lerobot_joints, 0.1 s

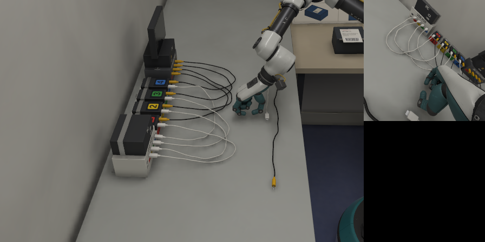R joints -8 121 103 -104 46 -106, 494 -454 867, 0 2 -100, 78 -62 -1, 8, tips 18 31 106, 18 64 108, 7 44 74, -10 40 66, -21 39 60. Torso joints 193. Base. Camera 1376 404 1815, -45 -64 -62, -78 62 -8
{"j1.pos": -8.1, "j2.pos": 120.6, "j3.pos": 102.8, "j4.pos": -103.8, "j5.pos": 46.3, "j6.pos": -105.7, "grip.pos": 8, "thumb_x.pos": 17.5, "thumb_y.pos": 30.6, "thumb_z.pos": 106.1, "index_x.pos": 17.8, "index_y.pos": 63.5, "index_z.pos": 107.7, "middle_x.pos": 6.6, "middle_y.pos": 43.6, "middle_z.pos": 74.1, "ring_x.pos": -9.8, "ring_y.pos": 40.0, "ring_z.pos": 66.0, "little_x.pos": -21.3, "little_y.pos": 38.9, "little_z.pos": 59.5, "t1.pos": 192.6, "forward.pos": 0.0, "left.pos": 0.0, "turn_left.pos": 0.0}

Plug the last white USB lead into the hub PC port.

{"j1.pos": -8.6, "j2.pos": 121.0, "j3.pos": 102.5, "j4.pos": -103.6, "j5.pos": 45.8, "j6.pos": -105.7, "grip.pos": 8, "thumb_x.pos": 17.6, "thumb_y.pos": 30.4, "thumb_z.pos": 106.1, "index_x.pos": 17.8, "index_y.pos": 63.4, "index_z.pos": 107.6, "middle_x.pos": 6.5, "middle_y.pos": 43.7, "middle_z.pos": 73.4, "ring_x.pos": -9.8, "ring_y.pos": 40.0, "ring_z.pos": 66.2, "little_x.pos": -20.7, "little_y.pos": 38.6, "little_z.pos": 59.5, "t1.pos": 192.9, "forward.pos": -14.4, "left.pos": 37.2, "turn_left.pos": -4.0}
